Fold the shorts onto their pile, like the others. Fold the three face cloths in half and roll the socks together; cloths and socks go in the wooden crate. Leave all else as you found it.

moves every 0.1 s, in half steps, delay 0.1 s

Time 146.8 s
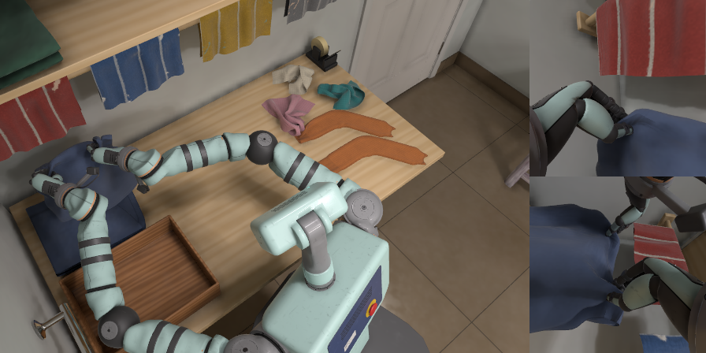C556 R394741431458553573411460478003t513534603i518549607m504550606e504732428 L361741411458553573586548515004t512480604i517465603m504463605e425756317

R506496511500502500500 L504494512500502500500 B498494507
R506496512500504500500 L504496516500504500500 B497491510
R507496514501506502500 L504496521501506502500 B497489512
R507496517501506502500 L502494521501506502500 B497487514
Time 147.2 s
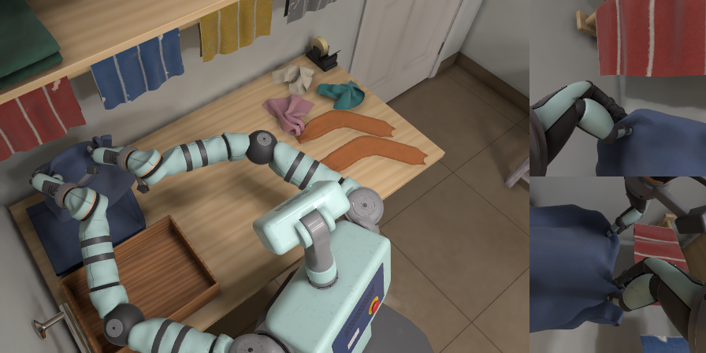C556 R394741430458553573411460478003t513534603i518549607m504550606e504732428 L361741412457553573586548515004t512480604i517465603m504463605e428755318

R505496518500506500500 L499496523500506500500 B496487515
R505496518500506500500 L499498523500506500500 B496487515
R506496515500506500500 L502494521502506499500 B496487515
R506496515500506500500 L501494520502506499500 B497487514
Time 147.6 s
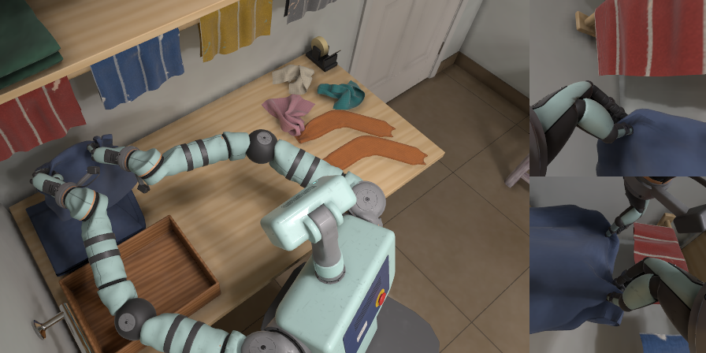C556 R394741431458553573411460478003t513534603i518549607m504550606e504732429 L361741412458553573586548515004t512480604i517465603m504463605e434753321

R505496513501504502500 L500496518 B497489512
R504498512501504502500 L501496515501504502500 B497491510
R504498507 L502496508 B498494507
R504494503500502500500 L504496503 B499496504
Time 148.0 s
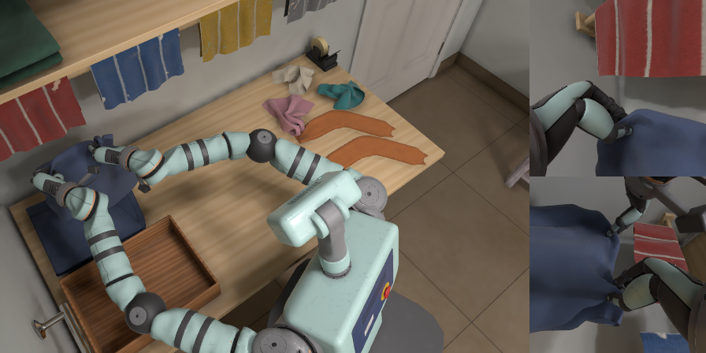C556 R395741431457553573411459478003t513534603i518549607m504550606e504732430 L362741412458553574586548515004t512480604i517465603m504463605e440751324

hold
L504496498500500500500
hold
R505496497
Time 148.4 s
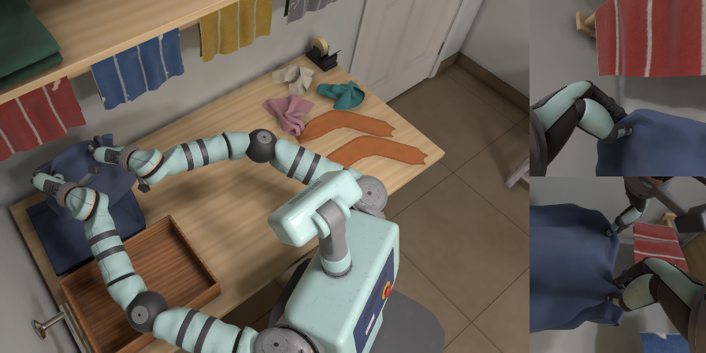C556 R394741431458553574411459478003t513534603i518549607m504550606e504732430 L362741412457553573586548515004t512480604i517465603m504463605e441751324

hold
hold
hold
R506494499 L505492497
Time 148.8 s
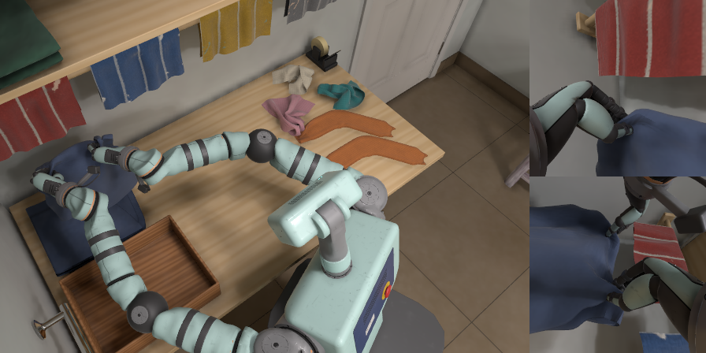C556 R394741431458553574411459478003t513534603i518549607m504550606e504732430 L362741412457553573586548515004t512480604i517465603m504463605e441751324

R506492499e495508498 Le497504508
Re494514501 L506492499e492512506
Re491518505 Le489518506
R504492500e491520505 L504492498e488520506
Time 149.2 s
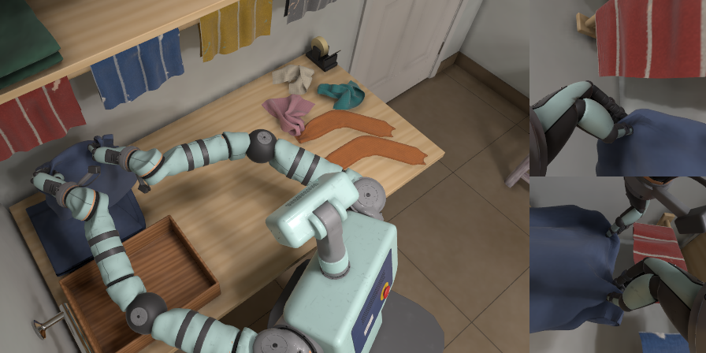C556 R395741431458553573411459478003t513534603i518549607m504550606e503734431 L362740412457553573586548515004t512480604i517465603m504463605e440752324

Re489524506 Le486524507
R506490499e488528506 Le484528508
Re485530506 Le482530509
Re485532506 Le481530512
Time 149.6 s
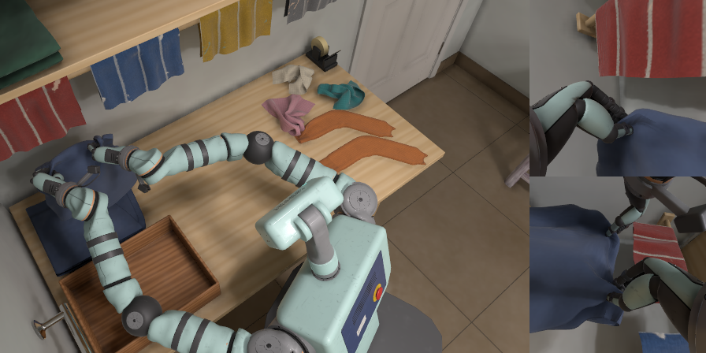C556 R395740431458553573411460478003t513534603i518549607m504550606e502738433 L362740412458553573586548515004t512480604i517465603m504463605e436758324

Re485532506 Le482530514
Re486532503 Le485530515
R506494499e485530501 L506492499e487528514
Re487528500 L506494499e487524514
